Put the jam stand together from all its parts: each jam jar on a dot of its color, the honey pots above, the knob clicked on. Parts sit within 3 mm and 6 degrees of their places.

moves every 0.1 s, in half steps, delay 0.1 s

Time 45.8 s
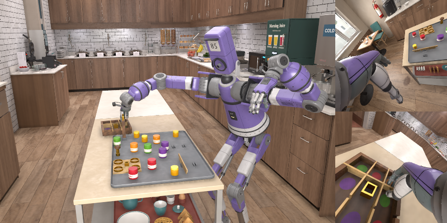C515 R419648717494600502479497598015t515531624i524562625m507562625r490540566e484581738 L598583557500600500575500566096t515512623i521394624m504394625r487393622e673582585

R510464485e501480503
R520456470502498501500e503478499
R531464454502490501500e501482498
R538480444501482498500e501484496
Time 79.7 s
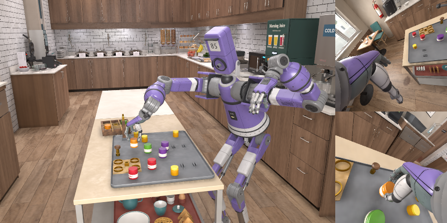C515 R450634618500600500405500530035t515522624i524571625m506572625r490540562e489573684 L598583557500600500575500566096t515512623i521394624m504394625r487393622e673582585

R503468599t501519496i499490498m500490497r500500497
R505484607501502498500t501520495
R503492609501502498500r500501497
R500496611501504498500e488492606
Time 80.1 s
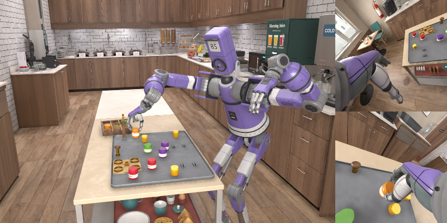C515 R451630640499600500405499531034t515522624i524571625m506571625r490541558e483569707 L598583557500600500575500566096t515512623i521394624m504394625r487393622e673582585

R493496609e496496609
R488498613501504498500r500501499e502504608
R483498610e509510608
R477496608e515514602
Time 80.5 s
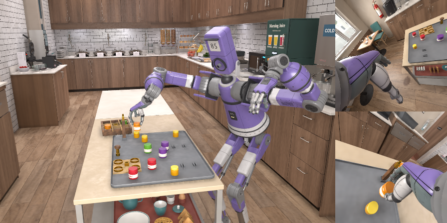C515 R449629660500600500406500533034t515522624i524571625m506571625r490542557e483569729 L598583557500600500575500566096t515512623i521394624m504394625r487393622e673582585

R473496607500502500500r499501499e521518597
R468496604500504500500e526520590
R462496602e529526582
R455496598e530530574
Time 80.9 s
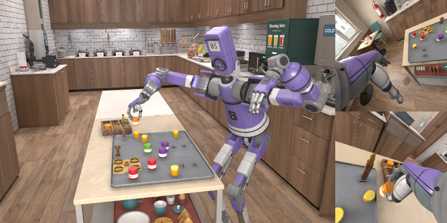C515 R442628685500600500406500535034t515522624i524571625m506571625r489543556e489574749 L598583557500600500575500566096t515512623i521394624m504394625r487393622e673582585

R450496599500502500500e529532564
R445496598502504501500
R442496596
R441496590500502500500
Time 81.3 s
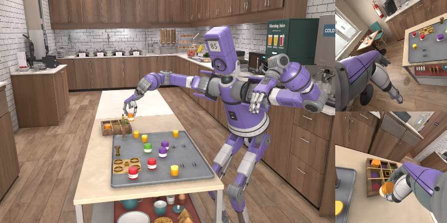C515 R431627706500600500407500536034t515522624i524571625m506571625r489543556e495580761 L598583557500600500575500566096t515512623i521394624m504394625r487393622e673582585

R440500588500504500500
R446506579
R456516562
R471526539
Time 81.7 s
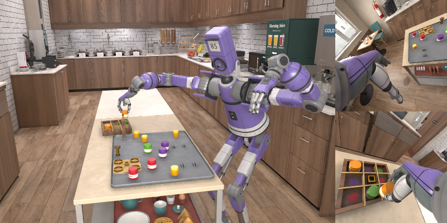C515 R420628721501600500407501538034t515522624i524571625m506571625r489543556e498582765 L598583557500600500575500566096t515512623i521394624m504394625r487393622e673582585

R488526518
R497520505
R500514500
hold
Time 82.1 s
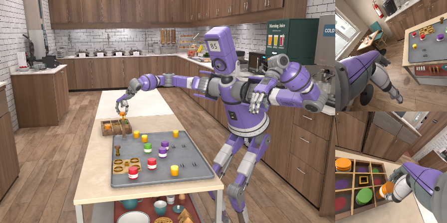C515 R418633725500600500407500538034t515522624i524571625m506571625r489543556e498583766 L598583557500600500575500566096t515512623i521394624m504394625r487393622e673582585

R501502498
hold
R500500500
hold
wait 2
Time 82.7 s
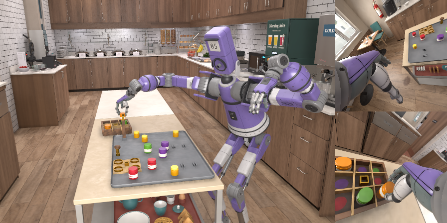C515 R418634725500600500407500538034t515522624i524571625m506571625r489543556e498583766 L598583557500600500575500566096t515512623i521394624m504394625r487393622e673582585

R500508500
R497518501
R497530501
R500538500
R501532498
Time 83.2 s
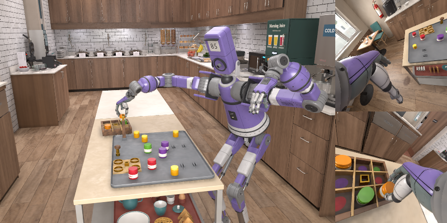C515 R417639725500600500408500538034t515522624i524571625m506571625r489543556e497584765 L598583557500600500575500566096t515512623i521394624m504394625r487393622e673582585

R500522500t501515497i499492498m500492498
R500510500t500505499i500497499m500497499
R500506500t500499500i500501500m500501500
Rt500499500i500502500
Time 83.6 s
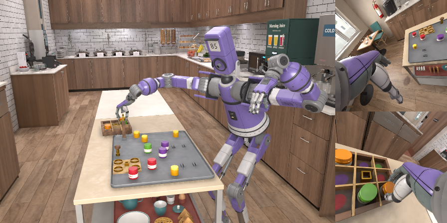C515 R417643725500600500407500538035t515521624i524571625m506572625r489543556e497584765 L598583557500600500575500566096t515512623i521394624m504394625r487393622e673582585

Rt500499500i500502500m500502500
Rt500498500i500502500m500502500
Rt500495500i500506500m500506500r500499502
Rt500494500r500499505
Rt500496500i499504500r501497506
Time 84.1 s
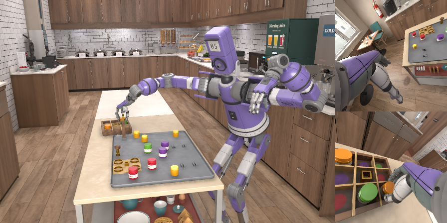C515 R417643725500600500407500538045t515517624i524576625m506577625r489542557e497585765 L598583557500600500575500566096t515512623i521394624m504394625r487393622e673582585

R500498500r501498506
R500488500r501499505
R502478497t500499500i500502500m500501500
R511466483r500500502
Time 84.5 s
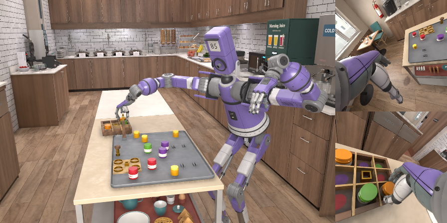C515 R417640724500600500407500538050t515514624i523579625m506579625r490540565e497584765 L598583557500600500575500566096t515512623i521394624m504394625r487393622e673582585

R525458464m500501500
R543464437501496498500
R556480417501490498500r500500501e488484485 Le498500499
R563492407500488500500
